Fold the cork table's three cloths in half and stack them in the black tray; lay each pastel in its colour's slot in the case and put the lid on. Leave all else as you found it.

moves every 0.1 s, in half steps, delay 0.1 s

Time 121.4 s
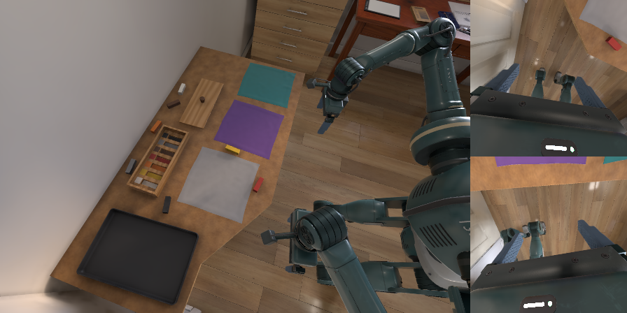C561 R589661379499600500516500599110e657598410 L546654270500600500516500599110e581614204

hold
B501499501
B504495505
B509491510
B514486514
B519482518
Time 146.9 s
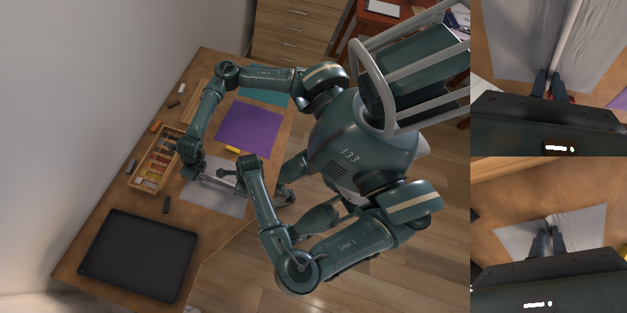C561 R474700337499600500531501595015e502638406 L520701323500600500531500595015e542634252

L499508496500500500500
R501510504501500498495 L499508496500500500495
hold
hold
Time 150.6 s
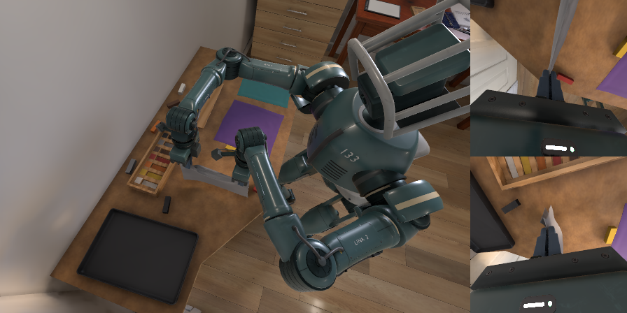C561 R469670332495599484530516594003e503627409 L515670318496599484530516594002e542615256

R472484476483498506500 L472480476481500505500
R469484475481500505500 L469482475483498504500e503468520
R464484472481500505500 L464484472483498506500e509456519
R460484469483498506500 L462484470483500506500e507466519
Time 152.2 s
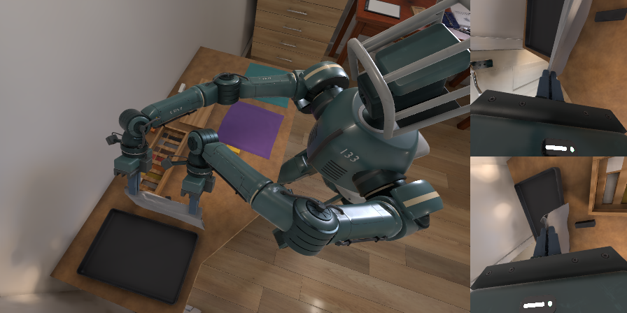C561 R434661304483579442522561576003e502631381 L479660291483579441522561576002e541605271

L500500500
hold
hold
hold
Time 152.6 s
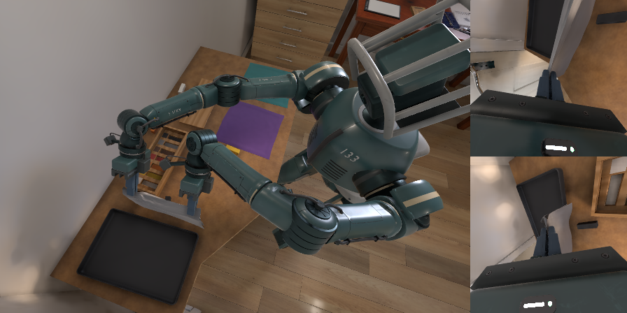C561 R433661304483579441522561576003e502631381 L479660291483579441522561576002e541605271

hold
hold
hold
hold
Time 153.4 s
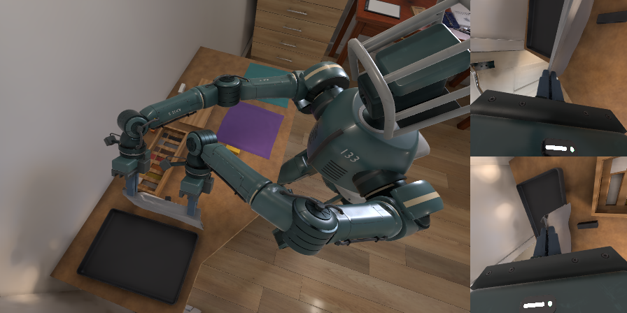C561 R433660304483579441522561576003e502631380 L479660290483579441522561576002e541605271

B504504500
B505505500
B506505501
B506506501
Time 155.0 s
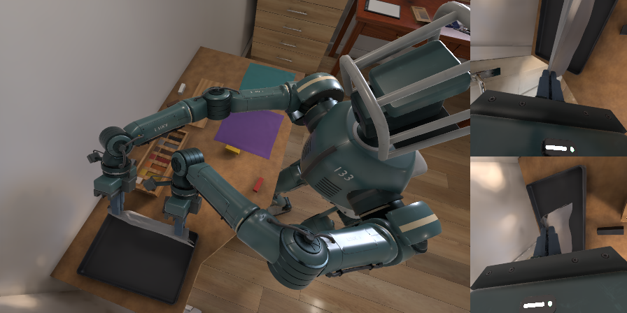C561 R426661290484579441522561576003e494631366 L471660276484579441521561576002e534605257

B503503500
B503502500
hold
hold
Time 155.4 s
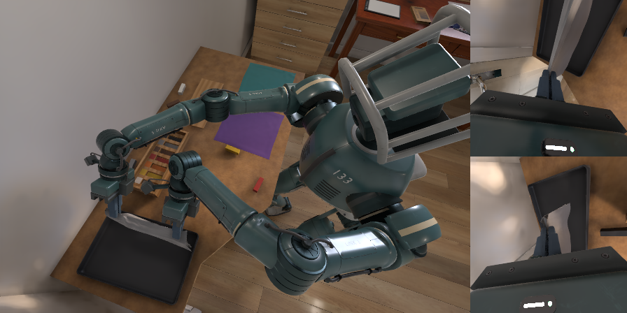C561 R425661288484579441522561576003e493631365 L470660275484579441521561576002e533605256

hold
hold
hold
hold
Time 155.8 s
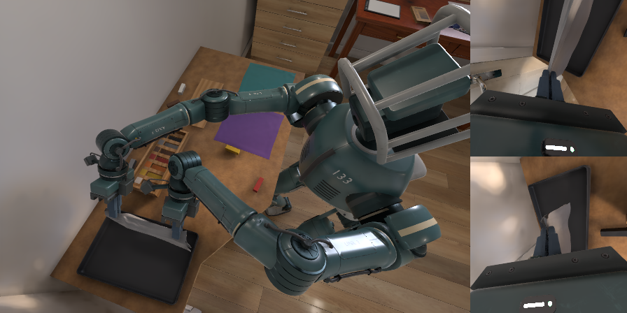C561 R425661288484579441522561576003e493631365 L470660275484579441521561576002e533605256

hold
R500500500
hold
hold
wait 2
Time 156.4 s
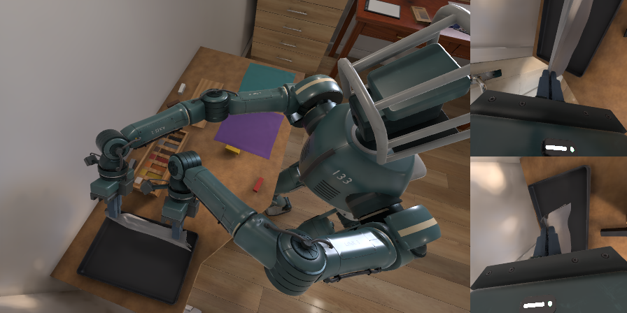C561 R425661288484579441522561576003e493631365 L470660275484579441521561576002e533605256

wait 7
B502504499
B506510498
B511517497
B515523496
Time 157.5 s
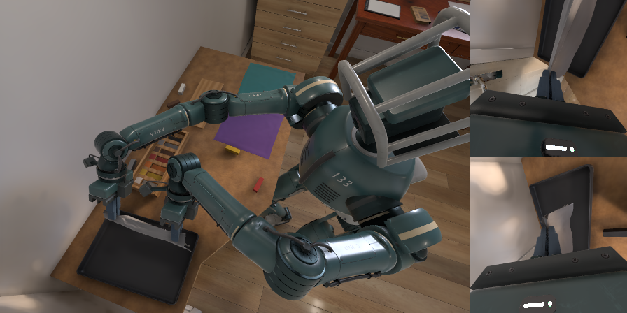C561 R424660285483579441522561576003e492631361 L469660271483579441522561576002e531605252

B517528496
B519531495
B520533494
B520533494
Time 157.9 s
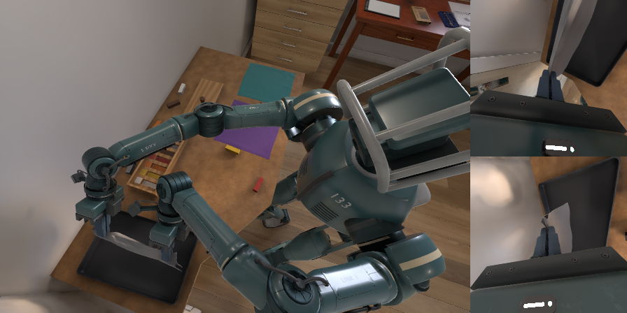C561 R420660274482579441523561576003e490631351 L465660260482579441523561576002e528605241

B519532495
B518529495
B515525496
B512520497
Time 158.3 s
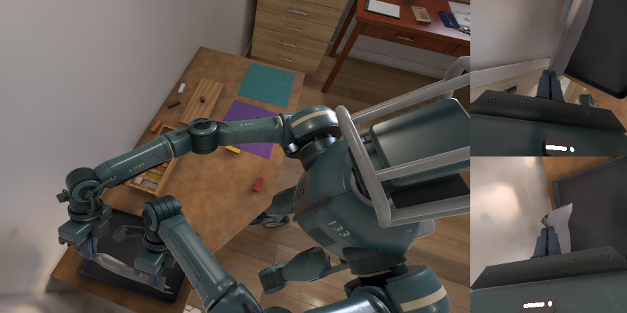C561 R414661260482579442524561575003e485631334 L459660245482579442524561575002e521605224

B509514497
B505507498
hold
hold
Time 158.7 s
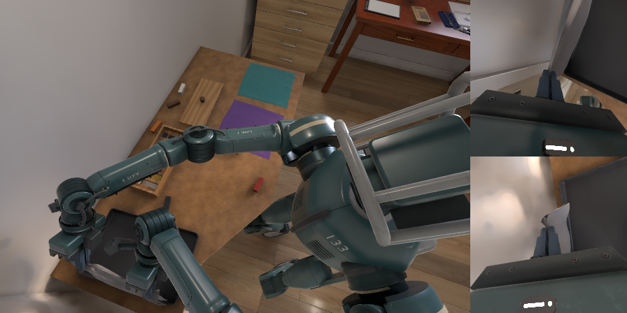C561 R413661257481579442525561575003e484631330 L458660241481579442525561575002e519605220

hold
hold
hold
hold
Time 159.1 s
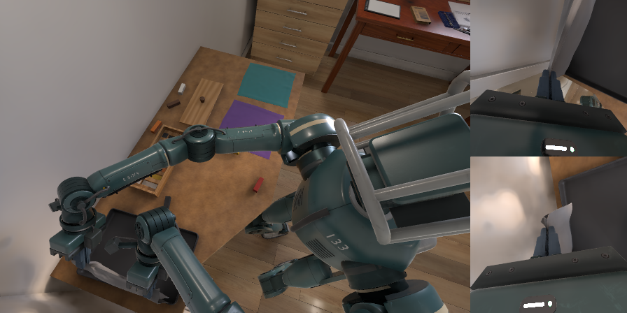C561 R413661257481579442525561575003e484631331 L458660241481579442524561575002e520605220

hold
hold
hold
hold
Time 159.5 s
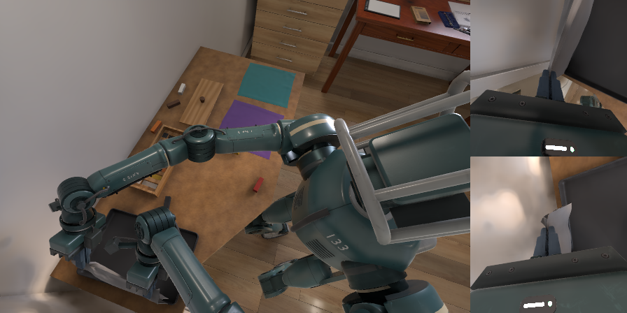C561 R413661257481579442525561575003e484631330 L458660241481579442524561575002e520605220

hold
hold
hold
hold
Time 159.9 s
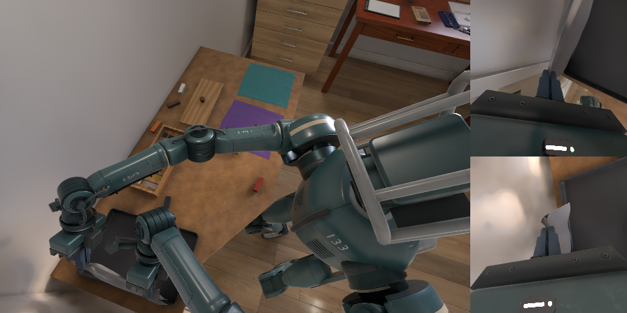C561 R413661257481579442525561575003e484631330 L458660241481579442524561575002e520605220

hold
hold
hold
R499502502 L499504504
R497506503 L498508507
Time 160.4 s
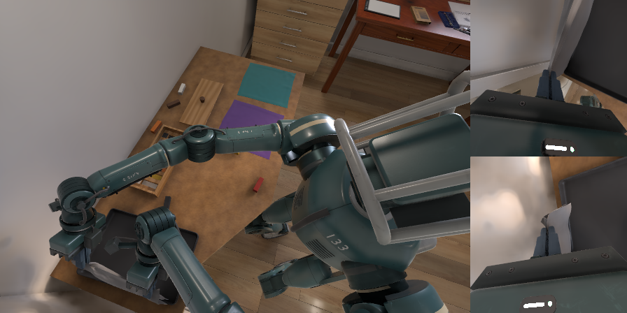C561 R413661257481579442525561575003e484631331 L458660242481579442524561575002e519605220

R495512505500498500500 L497512511500498500500
R493516506500496500500 L497516513
R494518508498496500500 L497520515498496500500
R496520509 L496522515
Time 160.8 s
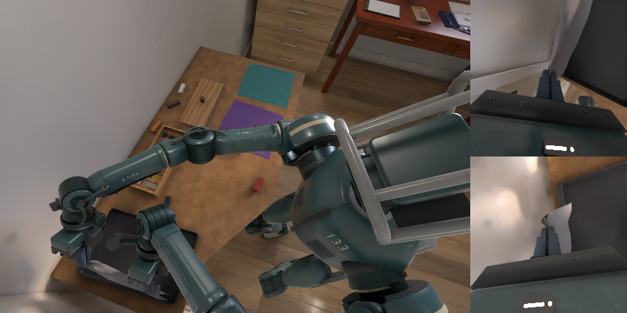C561 R412664258482579441523561576003e484632330 L457664244482579441523562575002e518607223

R497522511500498500500 L498522517500498500500
R498522509500496500500 L500522516500498502500
R500522508 L501524514500496500500
R500524510500498500500 L503524512
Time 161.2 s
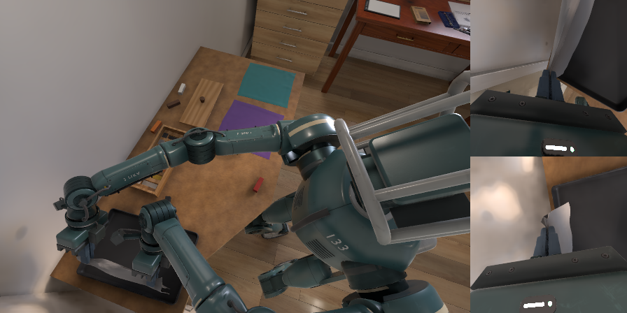C561 R411669260483579441522561576003e484635331 L457669248484579441521562576002e517611227

R503526512 L503526512502500500500
R503526512502500500500 L503526512
R503526514 L503526512502500500500
R503524514502500500500 L503524514
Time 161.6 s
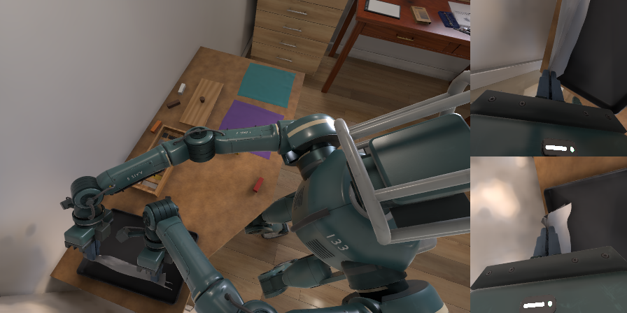C561 R412674263484580442521561577003e484637334 L457674250484579441521561577002e516613228

R506522515 L504522516502500500500
R506520517502500500500 L504520517
R505520521 L505520519502500500500
R505520521502500500500 L507518521502500500500
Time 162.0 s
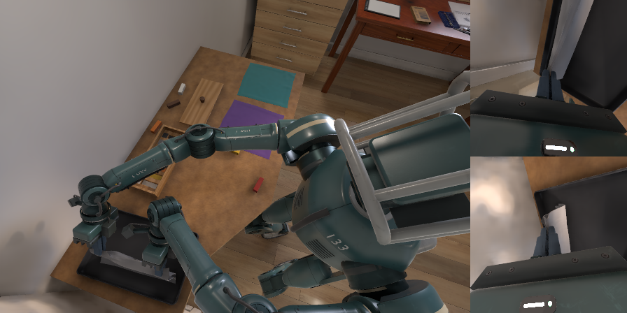C561 R413679267484580443522559578003e484641340 L458679254484580443522559578002e515617231

R505520521 L507518521502500500500
R507518521502500500500 L506518523502500500500
R507518521 L505520521502500500500
R505520521502500500500 L507520519502500500500
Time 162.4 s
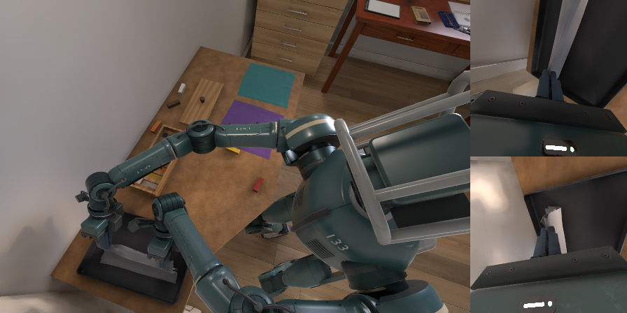C561 R414683272484581444522558578003e484643346 L460683259485581444522558579002e514619234

R507520519501498498500 L507520519504500499500
R507520519501500498500 L505520519506500499500
R506520517502500500500 L505520519506500499500
R504522517 L505522519504500499500
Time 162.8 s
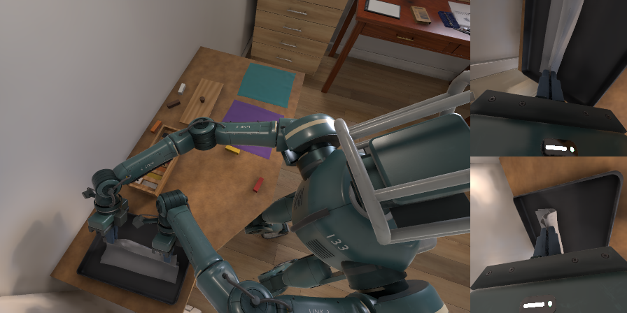C561 R415688276485582445522557579003e485645349 L461688263485584447522555581002e514622236

R504522517502500500500 L504522517504500499500
R504522517504500499500 L504522517506500499500
R504520516 L506520515506500499500
R505518513 L505518513504500499500
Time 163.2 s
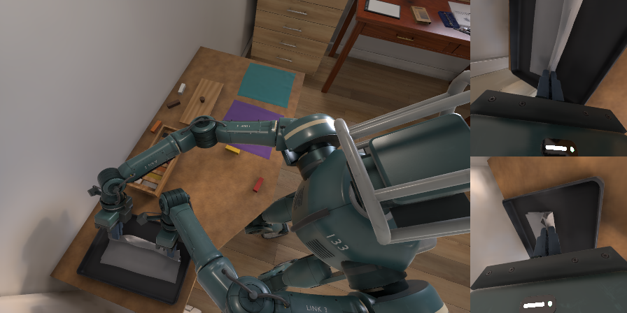C561 R416693280485584447522555581003e486647352 L462693267486586450523552583002e514625237

R505514511 L502514510504500499500
R502510508502500500500 L501510506
R499506504 L501506504
hold
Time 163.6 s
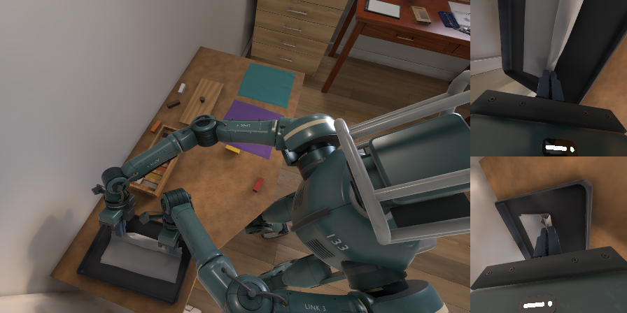C561 R417695281485584448522554581003e486648354 L462695269487587452523550583002e514627238

hold
hold
R500498498500500500510 L500500498500500500510
R499498496500500500519 L499498496500500500520
R499498496 L499498494
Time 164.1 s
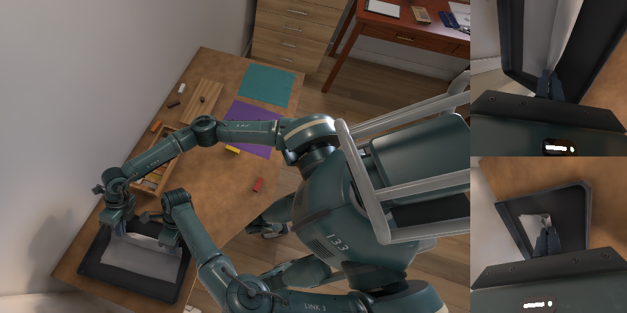C561 R417695281485584448522554581012e486648353 L462695269487587452523550583013e514626238

R499498496 L499498496
L500498498
hold
hold
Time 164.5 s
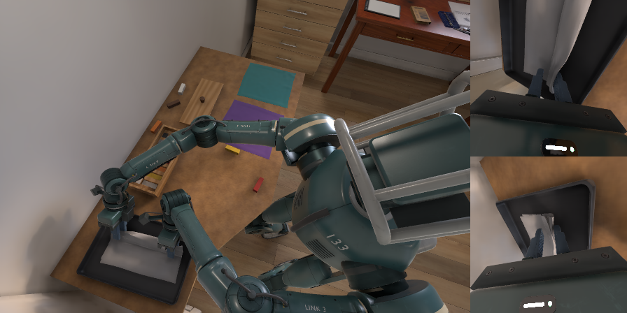C561 R416695281485584448522554581022e486648353 L462695268487587452523550583022e514626237

R503498505 L501498506502500500500
R505494511502500500500 L503494512
R504490517 L504490517504500499500
R505486521504500499500 L505486521504500499500
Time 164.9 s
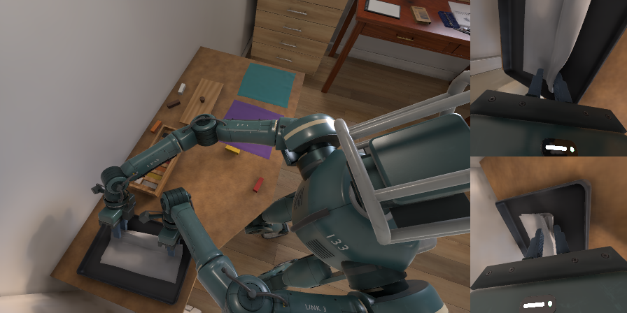C561 R417693283486585449522553582022e486647355 L463693270487587453523548584022e514626238

R506482523505500497500 L506482523504500499500
R505480521505500497500 L507480521506500499500
R506478515506500499500 L504478516506500499500
R504478509506500499500 L502478510508500498500
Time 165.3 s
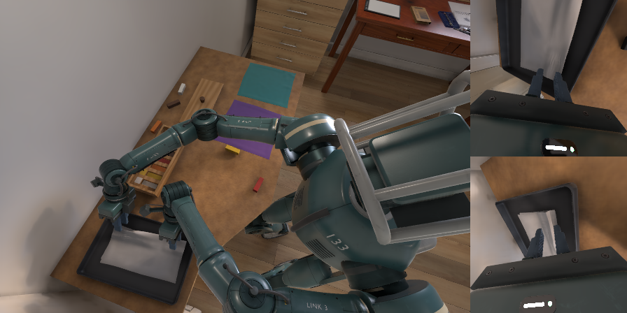C561 R418689287487587452523550584022e486645358 L464689275488589457524545586022e514624239

R501478506510500498500 L501478506510500498500
R499476504514500497500 L500476502510500498500
R500474502516500496500 L500474502510500498500
R500474502515500494500 L500474502510500498500
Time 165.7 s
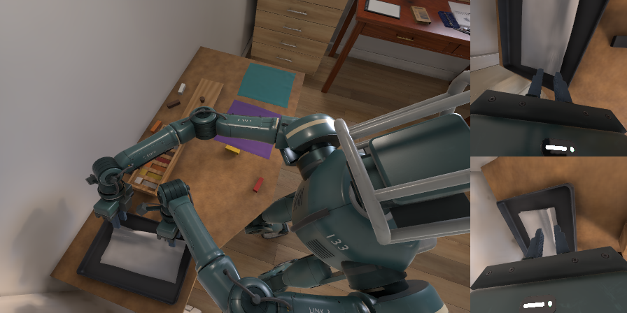C561 R419684288489591460524541588022e485640355 L464684276490592463524538589022e514621236

R500474502513500495500 L500476502509500496500
R500476500512500497500 L500476500509500496500
R500480500510498498500 L500480500508500498500
R498486500506500499500 L500486500
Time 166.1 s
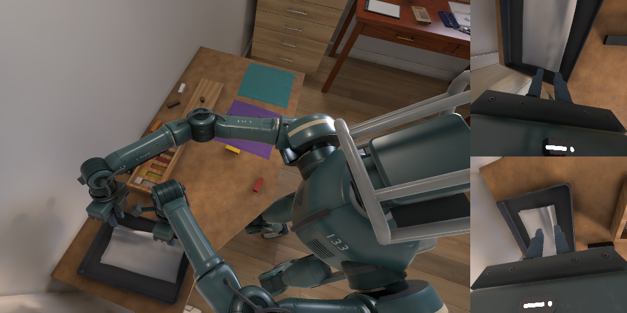C561 R419679288492595469525532591022e484635349 L464679276492595470525532591022e515618233

R500494498 L500494500502500500500
hold
hold
hold
B499499500
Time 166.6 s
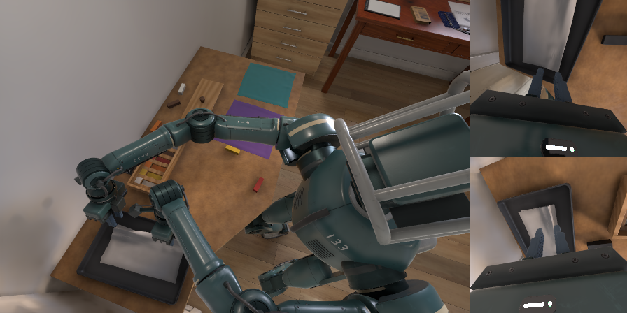C561 R419678288492595470526531591022e484634348 L464678276492595470525531592022e515618233

B498497500
B496494500
B493491500
B490488500
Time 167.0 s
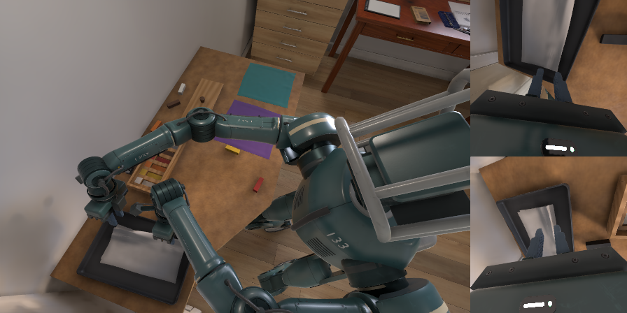C561 R419678290492595470526532591022e485634351 L465678278492595470525531592022e516618235

B488485500
B487482500
B485479500
B483476500
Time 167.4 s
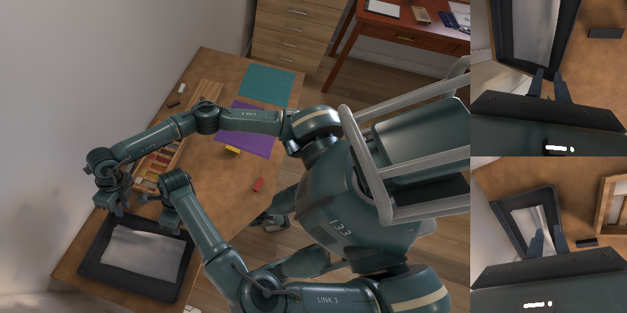C561 R423678298492595470526532591022e489634360 L468678286492595470525531592022e519618244

B481474500
B479472499
B477470499
B476468500
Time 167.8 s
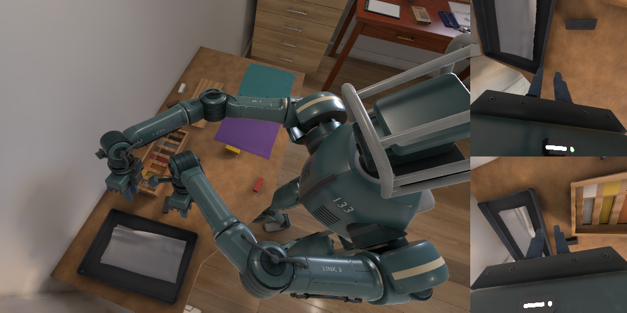C561 R428678312492595470526532591022e494634375 L474678300492595470526531592022e525618259

B475467500
B474465500
B473464500
B472463500
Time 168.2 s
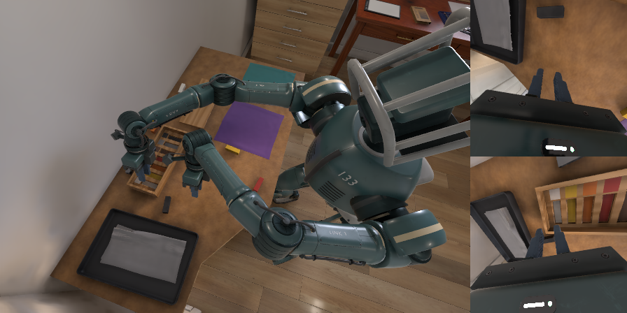C561 R435678330492595470526532591022e502634392 L481678317492595470526531592022e532618277

B472462500
B471461500
B471461499
B471461499
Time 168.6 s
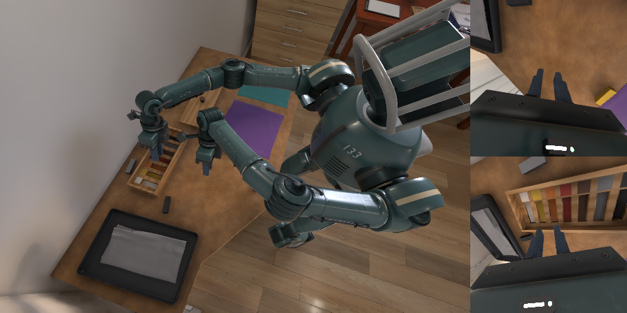C561 R443678350492595469526532591022e510634412 L489678337492595470526531592022e540618297

B471462500
B472462500
B473463500
B473464500
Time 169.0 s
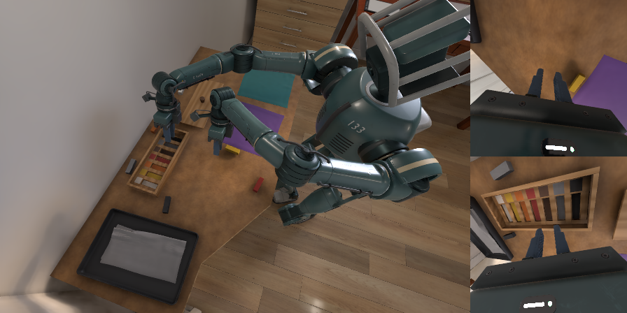C561 R451678370492595469526532591022e517634432 L497678357492595470526531592022e548618316

B474465500
B475467499
B476469499
B478470500
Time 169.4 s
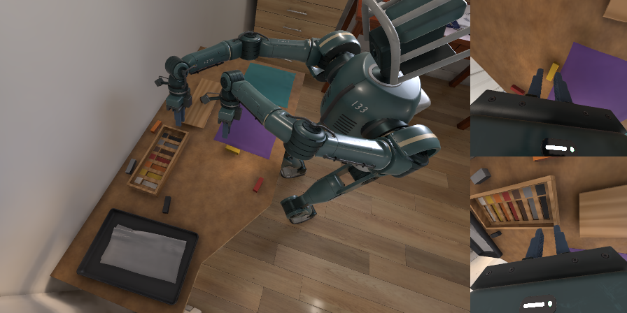C561 R458678388492595469526532591022e525634449 L504678375492595470526531592022e555618333

B479472500
B481475500
B483478500
B485480500
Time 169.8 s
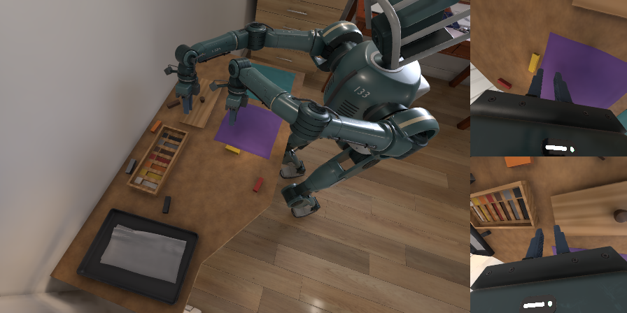C561 R464678401492595469526532591022e530634462 L510678389492595470526531592022e560618347

B487482500
B489485500
B491488500
B494492500
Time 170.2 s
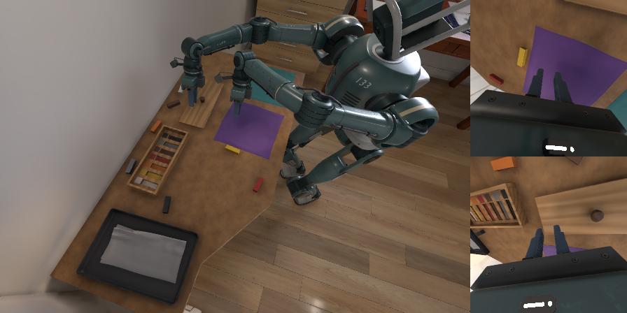C561 R467678410492595469526532591022e533634470 L513678397492595470526531592022e563618354

B496495500
hold
hold
hold
